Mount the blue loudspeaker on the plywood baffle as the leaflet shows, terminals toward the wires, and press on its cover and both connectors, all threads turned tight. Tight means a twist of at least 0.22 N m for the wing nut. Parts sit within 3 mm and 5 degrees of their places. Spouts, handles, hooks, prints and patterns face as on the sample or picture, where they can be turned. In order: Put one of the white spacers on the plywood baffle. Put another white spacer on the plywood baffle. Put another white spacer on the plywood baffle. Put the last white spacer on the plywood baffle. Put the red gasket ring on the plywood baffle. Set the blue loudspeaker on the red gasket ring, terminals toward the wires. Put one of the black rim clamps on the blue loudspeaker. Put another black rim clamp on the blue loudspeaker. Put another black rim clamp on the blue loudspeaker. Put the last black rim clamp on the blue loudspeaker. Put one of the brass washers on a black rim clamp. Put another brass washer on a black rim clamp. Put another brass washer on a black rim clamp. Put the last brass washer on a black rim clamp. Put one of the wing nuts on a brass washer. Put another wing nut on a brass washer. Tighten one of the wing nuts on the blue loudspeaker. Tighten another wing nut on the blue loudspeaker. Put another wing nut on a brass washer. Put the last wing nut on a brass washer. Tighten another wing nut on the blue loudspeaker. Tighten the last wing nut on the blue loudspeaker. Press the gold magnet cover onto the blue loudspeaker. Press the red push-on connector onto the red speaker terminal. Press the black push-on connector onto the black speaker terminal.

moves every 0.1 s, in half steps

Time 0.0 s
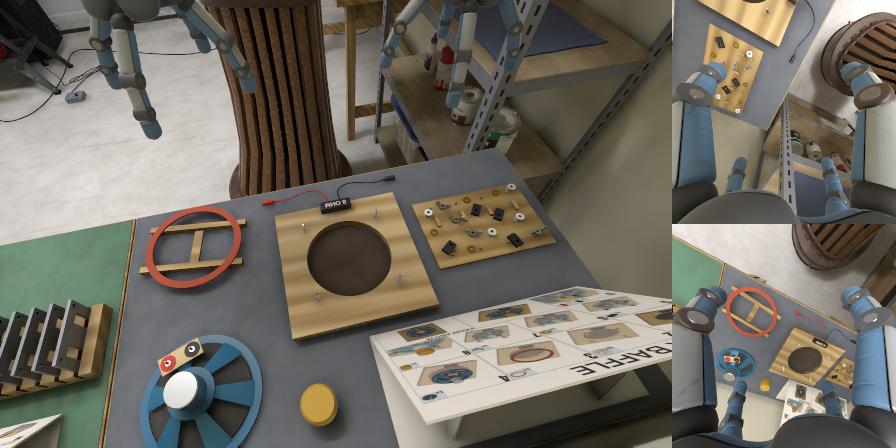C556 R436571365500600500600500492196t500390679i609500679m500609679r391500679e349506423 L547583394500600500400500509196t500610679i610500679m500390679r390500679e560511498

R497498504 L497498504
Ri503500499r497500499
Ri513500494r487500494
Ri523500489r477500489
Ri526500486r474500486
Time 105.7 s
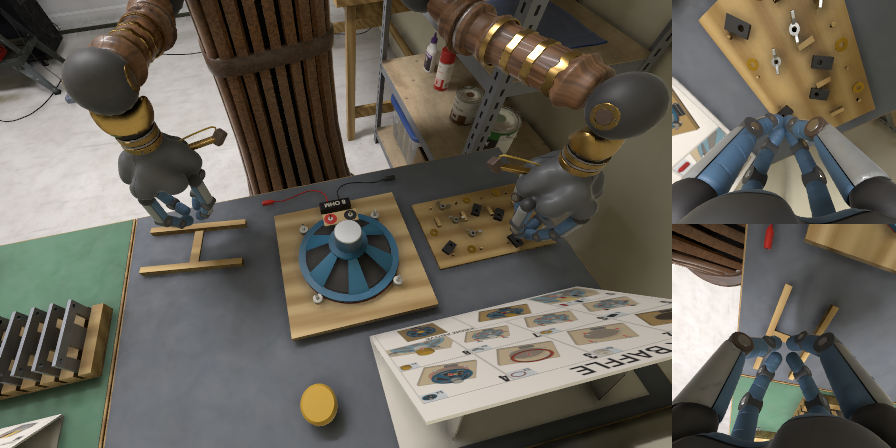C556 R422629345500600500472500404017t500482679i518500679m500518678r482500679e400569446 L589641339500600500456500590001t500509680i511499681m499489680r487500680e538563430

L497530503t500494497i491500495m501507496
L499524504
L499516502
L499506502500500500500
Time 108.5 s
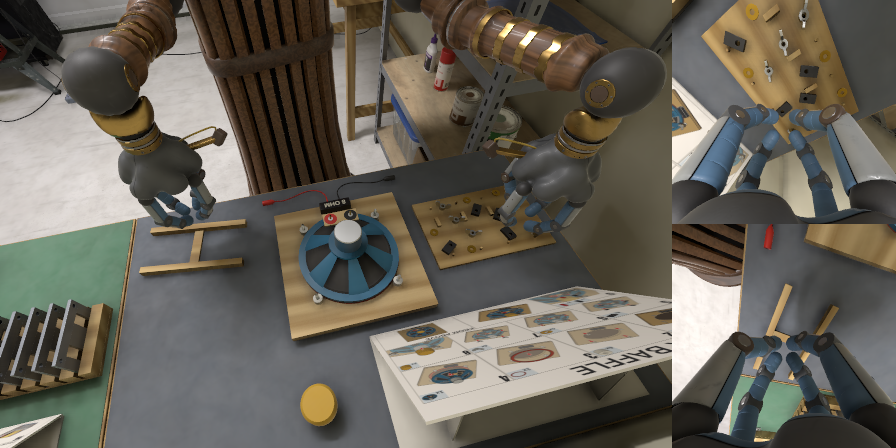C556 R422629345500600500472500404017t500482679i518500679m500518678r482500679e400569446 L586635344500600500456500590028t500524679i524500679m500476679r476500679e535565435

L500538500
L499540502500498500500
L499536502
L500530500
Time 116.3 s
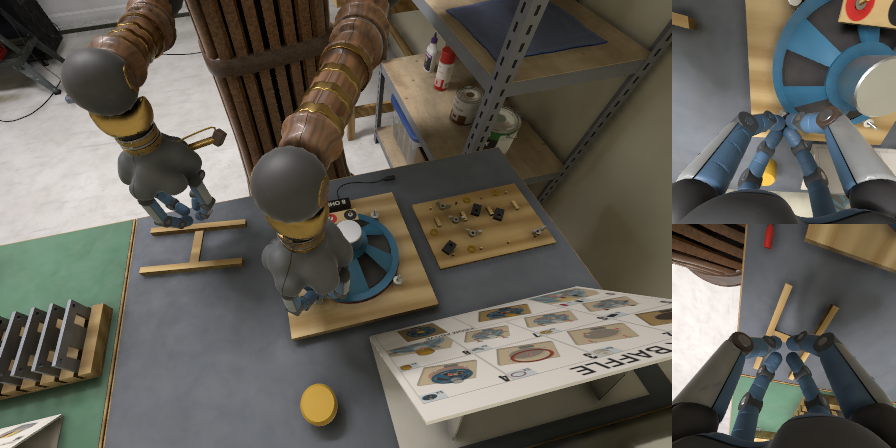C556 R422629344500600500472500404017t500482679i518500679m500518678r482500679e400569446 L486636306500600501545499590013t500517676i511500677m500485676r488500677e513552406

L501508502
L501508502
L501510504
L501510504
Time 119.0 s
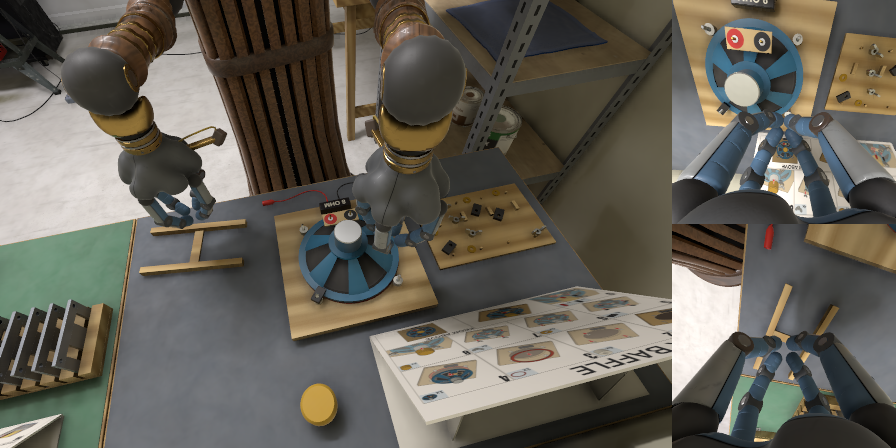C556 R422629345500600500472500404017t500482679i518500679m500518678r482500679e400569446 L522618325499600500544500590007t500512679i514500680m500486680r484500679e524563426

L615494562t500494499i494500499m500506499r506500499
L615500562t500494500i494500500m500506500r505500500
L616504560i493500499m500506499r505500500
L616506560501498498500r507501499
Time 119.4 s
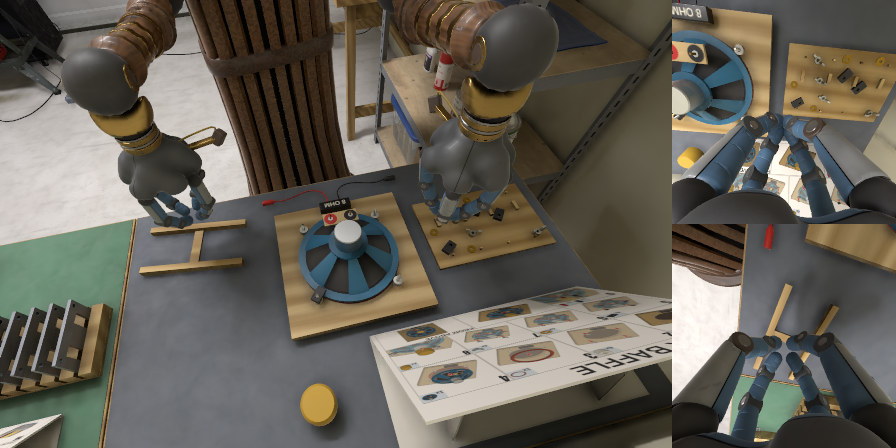C556 R422629345500600500472500404017t500482679i518500679m500518678r482500679e400569446 L547618338499600500544500590002t500510681i512500682m500488681r487499681e528567437

L616510560t500494497i492500496m500507497r506501497
L614514560i491500495m500508496r507501496
L612516559
L602522556m500508496
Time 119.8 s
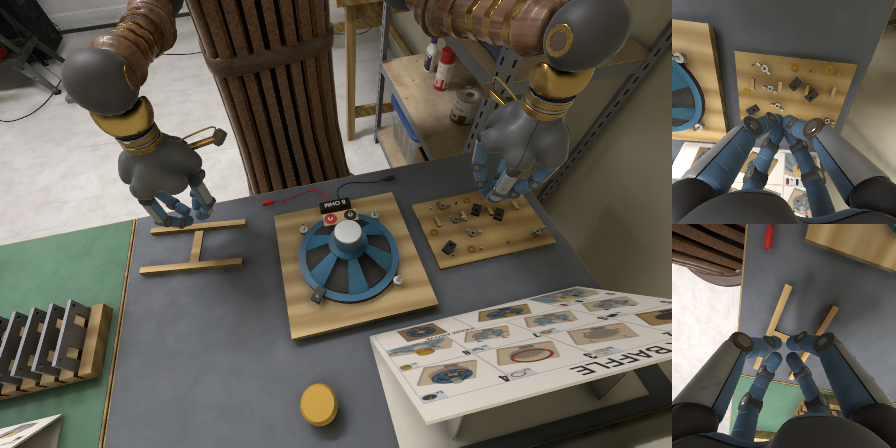C556 R422629345500600500472500404017t500482679i518500679m500518678r482500679e400569446 L573621350499600500543500590001t500509681i512499681m500489681r488499680e531568444

L589532550t500494496r507500496
L564536536
L530532518i491500495m500509495
L508524507501498498500r508500496
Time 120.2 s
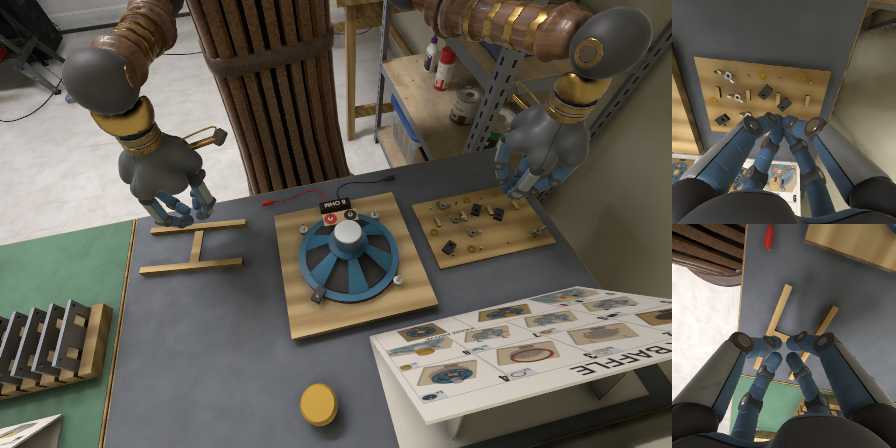C556 R422629345500600500472500404017t500482679i518500679m500518678r482500679e400569446 L585629357499600500543500590000t500509680i512499681m500489681r488499680e533569446

L501514502
L499506502i491499495r507500496
hold
Lt500495496i492499495m499508495
Lt500495497m499508496
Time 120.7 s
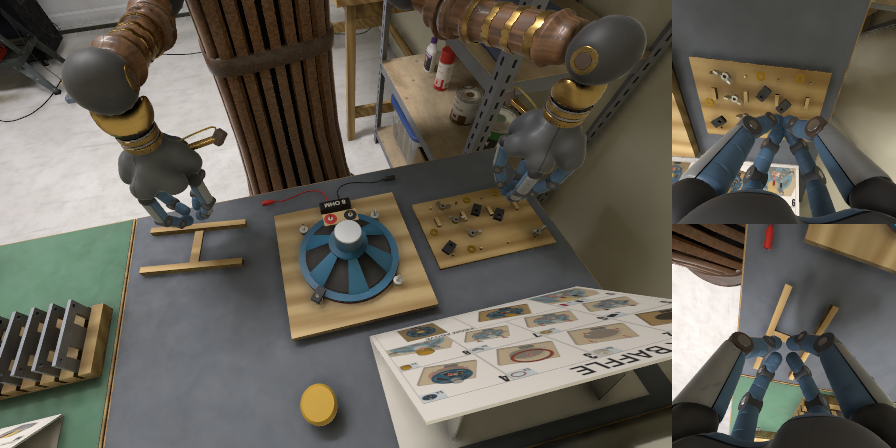C556 R422629345500600500472500404017t500482679i518500679m500518678r482500679e400569446 L585631357500600500542500591000t500509680i512499680m500489680r488500680e532569446

Lt500495497i492499496
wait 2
Lt500495497
Li492498496
Li493498496
Lm499507496r506500497
L500506500
L500520500r506500496
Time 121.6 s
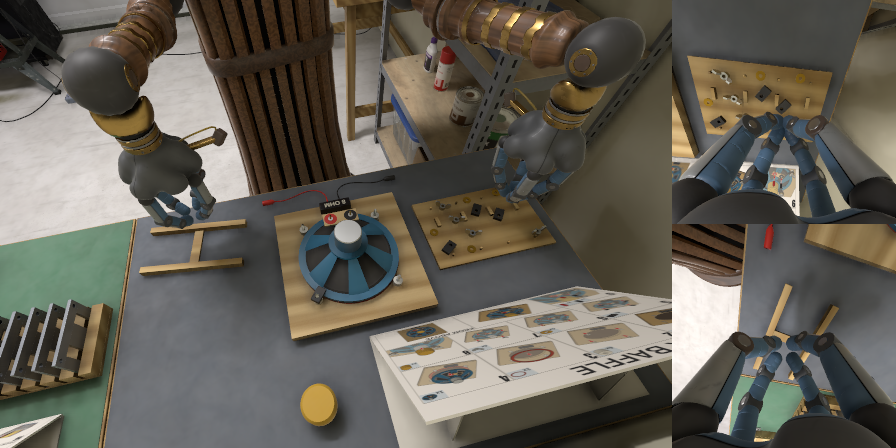C556 R422629345500600500472500404017t500482679i518500679m500518678r482500679e400569446 L585632357500600500542500591000t500509680i512499680m499489680r487500680e532569446

L498534501t500496497i493499496
L498546501
L498546501
L499538502r506500497
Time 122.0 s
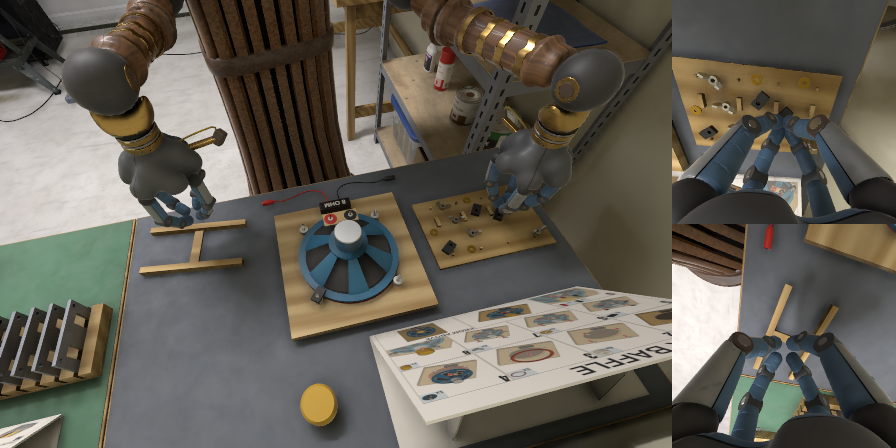C556 R422629345500600500472500404017t500482679i518500679m500518678r482500679e400569446 L585642357500600501542499591001t500510679i512499680m499490680r487500679e532569446

L499530502
L499524502i494499496m499506496
L498516501
Lr506500497
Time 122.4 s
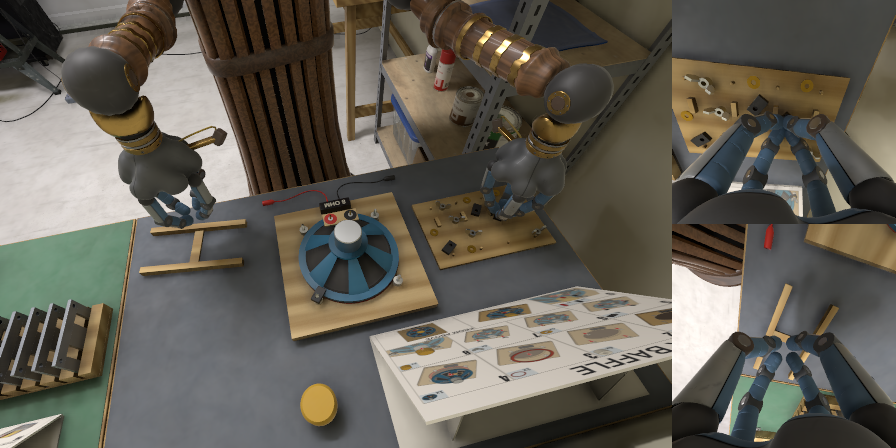C556 R422629345500600500472500404017t500482679i518500679m500518678r482500679e400569446 L585646356500600500542500591000t500510679i512500679m499490679r487500679e532569446

L501504498i494499497
L503504490r505501497
L505504483
L508504481t500490494i484499492m500514492r514500492
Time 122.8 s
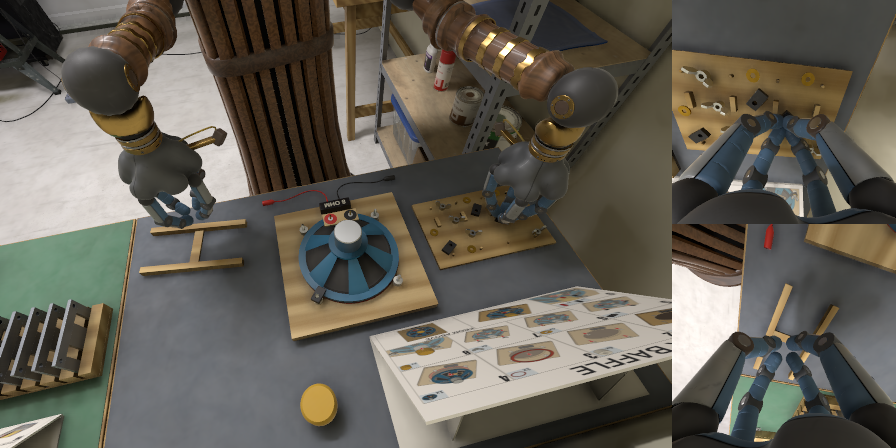C556 R422629345500600500472500404017t500482679i518500679m500518678r482500679e400569446 L586646354500600500543500591000t500510679i512499680m499491679r487501679e534568444

L508502481t500474483i464499474m500533475r534500475
L505502483t500463472i450500454m500548456r549500456
L503502489t500461470i448500450m500549452r550500453
Lm501549453
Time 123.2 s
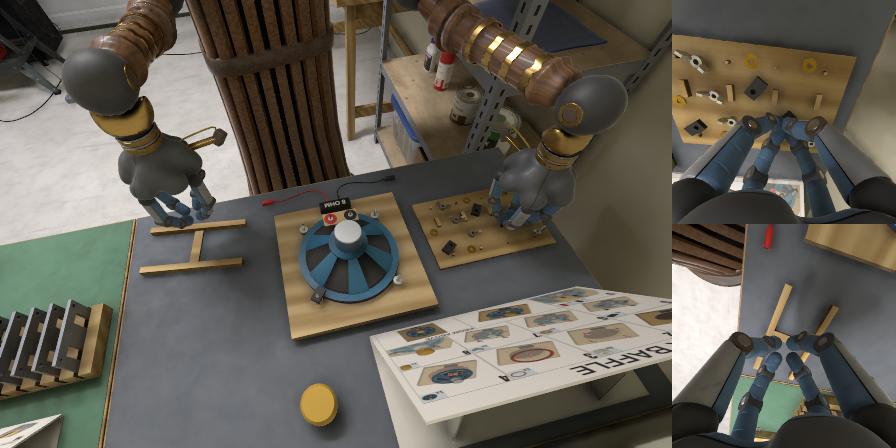C556 R422629345500600500472500404017t500482679i518500679m500518678r482500679e400569446 L587647350500600500543500590000t500506678i510498679m499492678r489500678e536567440

L500494500t500467474i453501457m501545459r546500459
L499480502t500487488i474501479m501523480r525500480
L499462502t500511500i503502496m501495497r497500497
L499446502t500520502i514501500m501484501r487500501
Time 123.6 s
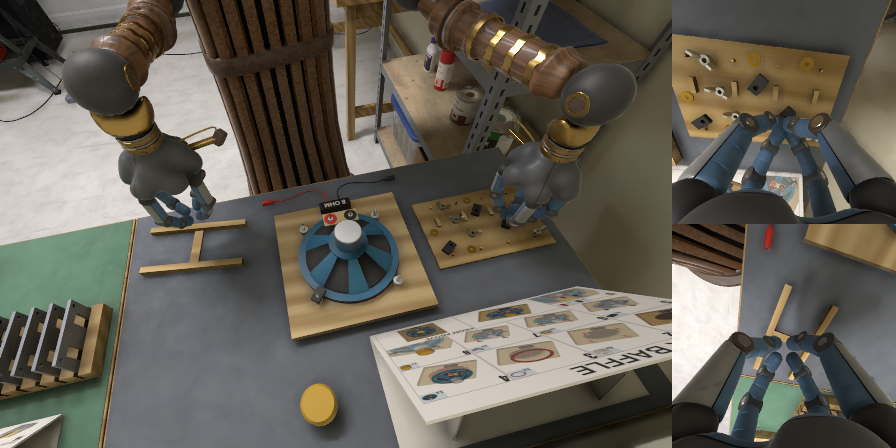C556 R422629344500600500472500404017t500482679i518500679m500518678r482500679e400569446 L587641350500600500543500591002t500511677i513500677m499490676r486501677e536567441

L499448502t500515502i513501501
L499464502
L499478502
L502486501r499500500
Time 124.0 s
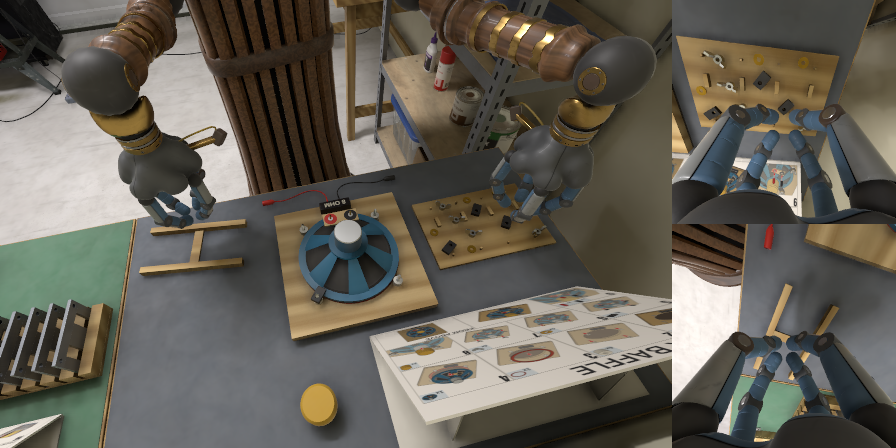C556 R422629345500600500472500404017t500482679i518500679m500518678r482500679e400569446 L587634350500600500542500591028t500524679i524500679m500476679r476500679e535567441

L499492502
L499496502
hold
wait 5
L499512504
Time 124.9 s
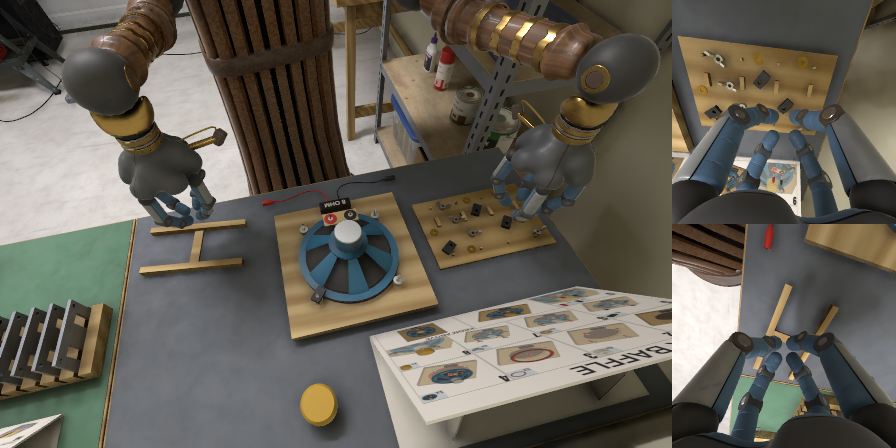C556 R422629345500600500472500404017t500482679i518500679m500518678r482500679e400569446 L587633350500600500542500591028t500524679i524500679m500476679r476500679e536567441

L500528506
L500538506
L500540506
L501538504
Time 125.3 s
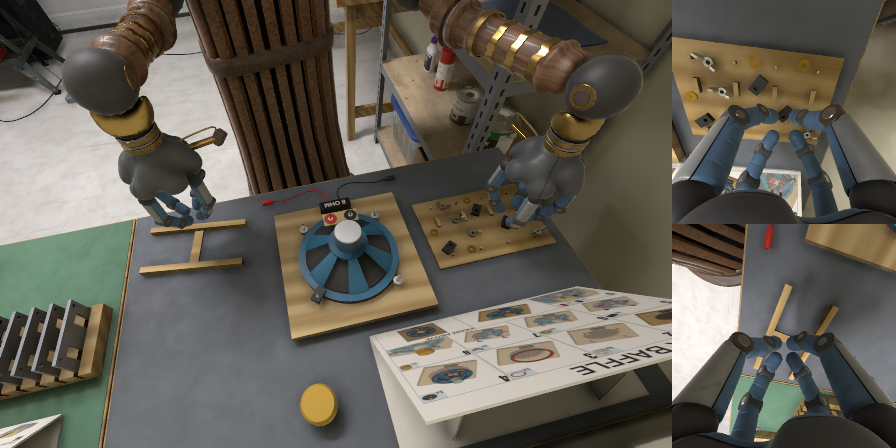C556 R422629345500600500472500404017t500482679i518500679m500518678r482500679e400569446 L587641351500600501542499591028t500524679i524500679m500476679r476500679e535567441

L499532504
L499524502
L499520502
L499512502
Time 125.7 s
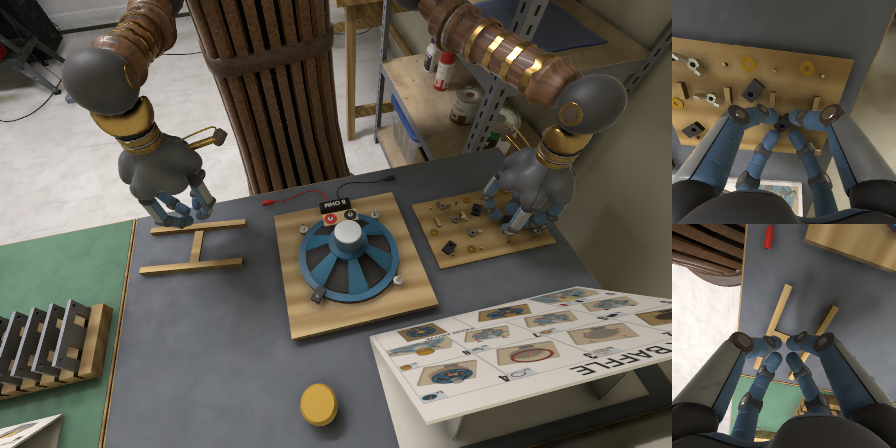C556 R422629345500600500472500404017t500482679i518500679m500518678r482500679e400569446 L587648351500600501542500591028t500524679i524500679m500476679r476500679e536567441

hold
hold
hold
Lt500495500i495500500m500505500r505500500
hold
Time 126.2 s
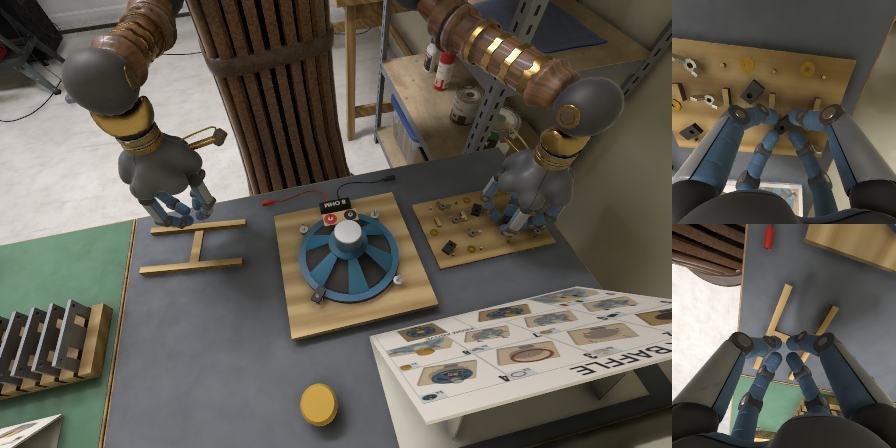C556 R422629345500600500472500404017t500482679i518500679m500518678r482500679e400569446 L587648351500600500542500591027t500523679i524500679m500476679r477500679e536567441

Lt500499500i495500500m500501500r505500500
Li494500500r506500500
Li495500500r506500500
Li494500499r506500499
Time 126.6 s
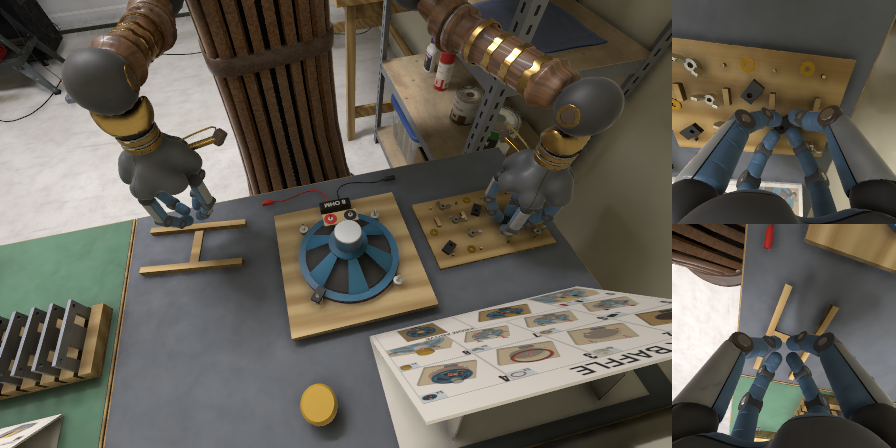C556 R422629345500600500472500404017t500482679i518500679m500518678r482500679e400569446 L587648351500600500542500591027t500523679i517500679m500477680r483500680e536567441

Li496500499r501500499
L498500501t500494497i493500496m500508496r507500496
Lt500493497i492500495m500510495r509500495
Lm500509496
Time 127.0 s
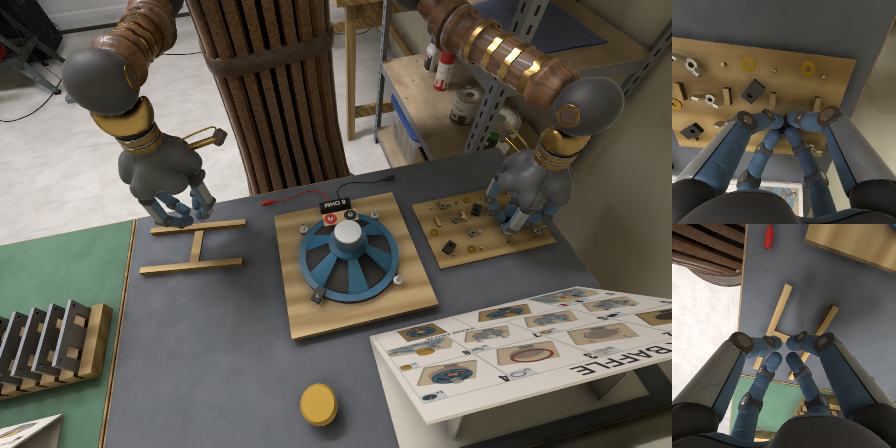C556 R422629345500600500472500404017t500482679i518500679m500518678r482500679e400569446 L587648351500600500542500591019t500519678i513500677m500481677r486500678e535567441

Lt500496498i494500497m500506497
Lt500498499i496500498m500504498
Lt500498499i495500497m500505498r506500497
Lt500498499i493500497m500506497
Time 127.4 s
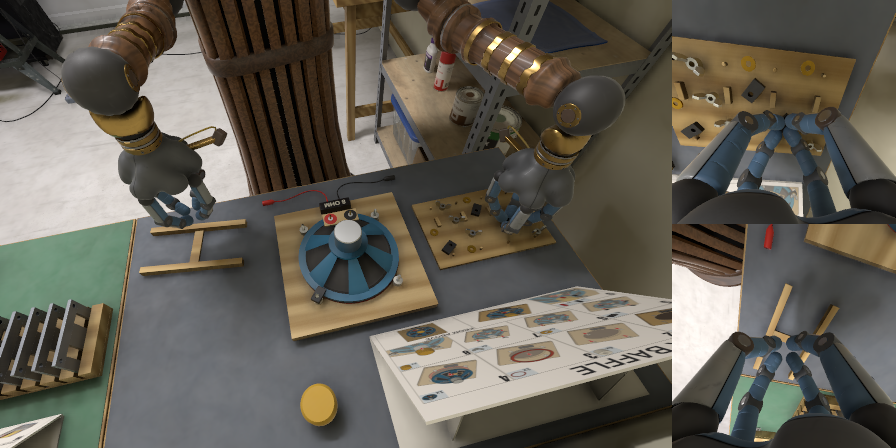C556 R422629345500600500472500404017t500482679i518500679m500518678r482500679e400569446 L587648351500600500542500591013t500516676i512501677m500483677r489500677e536567441

Lt500497499i492500496m500507497r508500496
Lt500497498i491499495m500508496r509500495
Lt500496498i490499494m500509495r510500494
Lt500495497i489499493m500510494r511500493
Li488499493m500511494r512499493
L499494504t500494497i487499492m500512493r513499492
L498478501500498500500
L483464493500488500500t500496498i490499494m500510495r511499494
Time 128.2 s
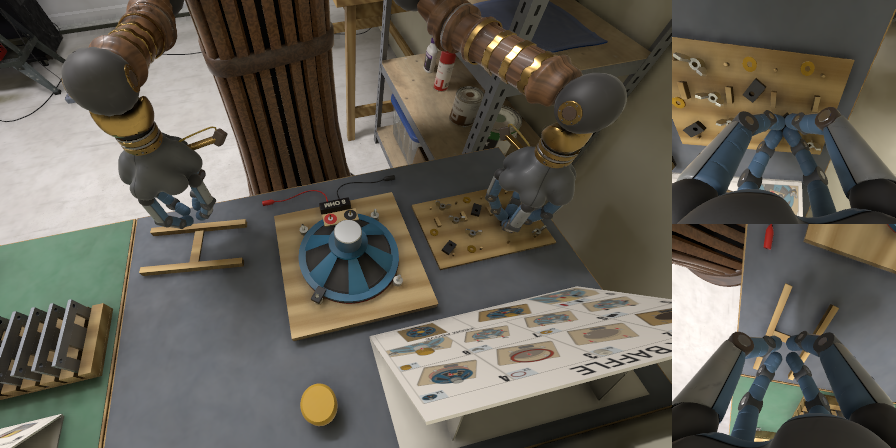C556 R422629344500600500472500404017t500482679i518500679m500518678r482500679e400569446 L587646351500600500542500591013t500516676i512501677m500484676r489500677e535567441

L462462480500472500500t500497498i492499495m500507496r508500495
L440464469500458500500i491499495m500508496r509500495
L424468460500448500500t500495498i490499494m500509495r511499494
L417470456500442500500t500494497i488499493m500511494r512499493
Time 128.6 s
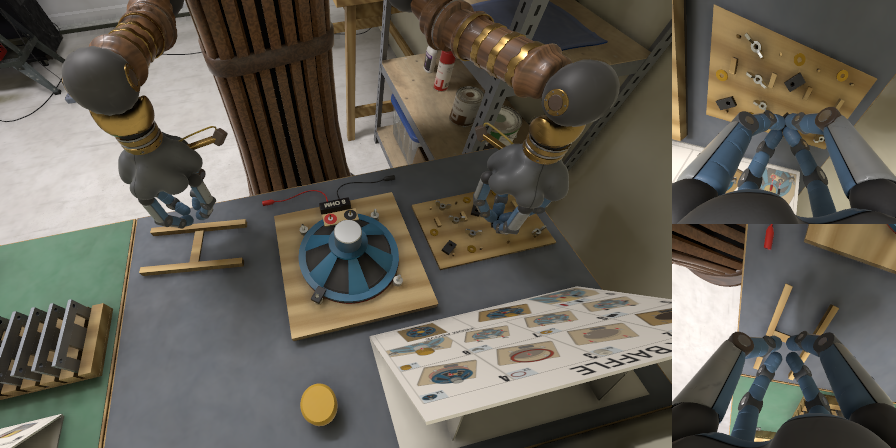C556 R422629345500600500472500404017t500482679i518500679m500518678r482500679e400569446 L575638345500600500513500599013t500516676i512501677m500484677r489501677e532567440

L416472454499440502500i487499492m500512493r513499492
L414474453499440502500t500494496
L416478454499440502500
L415480456499440502500
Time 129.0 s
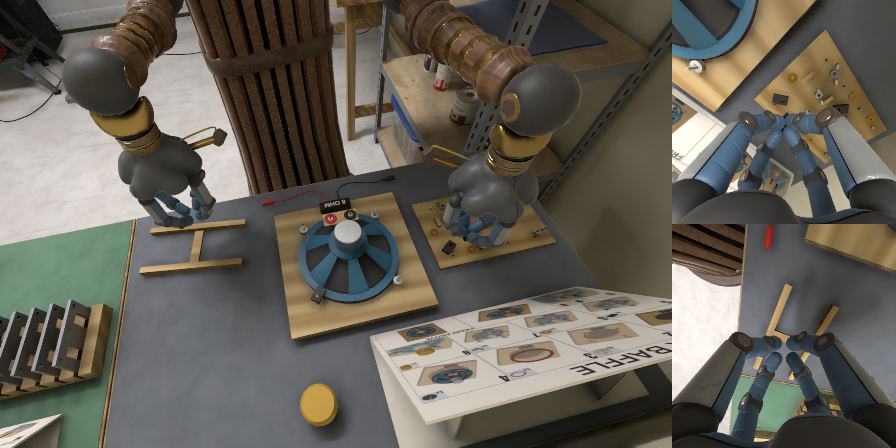C556 R422629344500600500472500404017t500482679i518500679m500518678r482500679e400569446 L556632334500600500467500594013t500516676i512501677m500484677r489501677e529566434

L415482455500440500500
L415486455500440500500
L415486455498440501500
L420490459498444501500
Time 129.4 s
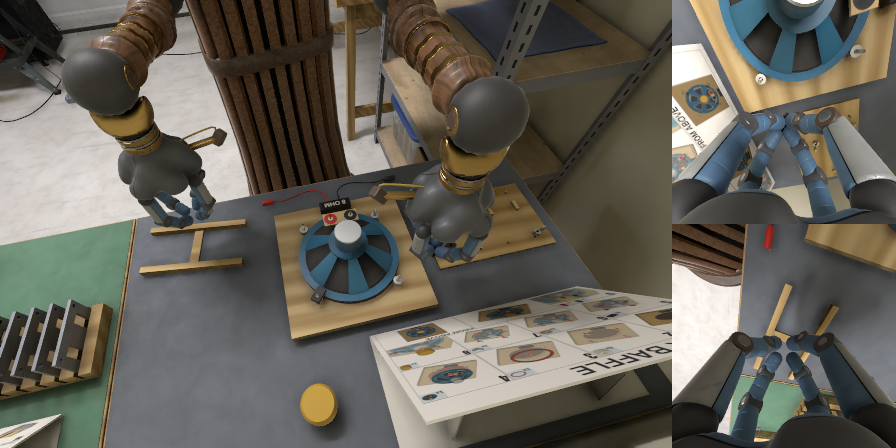C556 R422629344500600500472500404017t500482679i518500679m500518678r482500679e400569446 L537629323500600500428500569013t500516676i512501677m500484677r489501677e524563426

L432492463499450502500
L447494474499462502500
L467498484498476501500
L483502493498486501500
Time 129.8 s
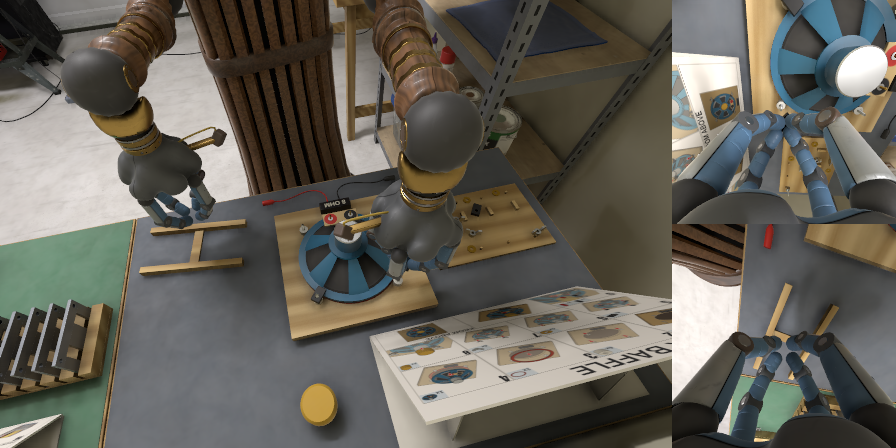C556 R422629344500600500472500404017t500482679i518500679m500518678r482500679e400569446 L525629316500600500411500545013t500516676i512501677m500484677r489501677e521561421

L492500498
L496498501500498500500t500495498i490499494m500509495r510499494
L498498501500498500500t500497498i492499495m500507496r508499495
hold
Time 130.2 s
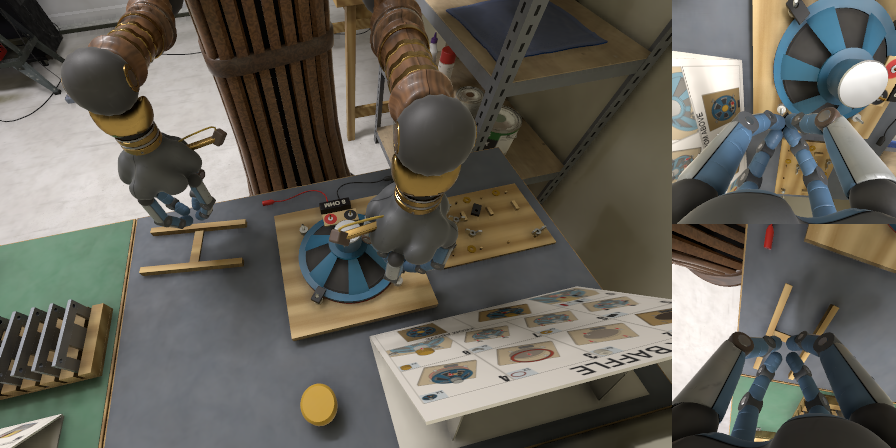C556 R422629345500600500472500404017t500482679i518500679m500518678r482500679e400569446 L523629316500600500409500541013t500516677i512501677m500484677r489501677e520561420

hold
hold
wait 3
L501502502
L501506502
